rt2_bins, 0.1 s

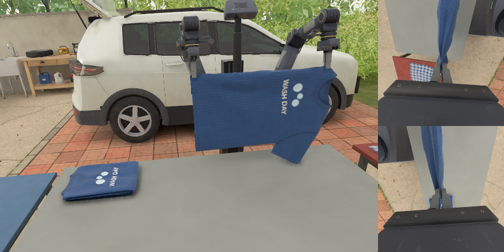R 399 -315 495, 18 0 -98, 98 1 18, 4. L 400 323 495, 18 0 -98, -98 0 -18, 4. Base. Camera 1630 -439 747, -92 7 -38, 9 99 -5

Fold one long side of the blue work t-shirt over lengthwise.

0 119 128 134 129 126 128 255 119 128 135 128 126 128 255 128 128 128
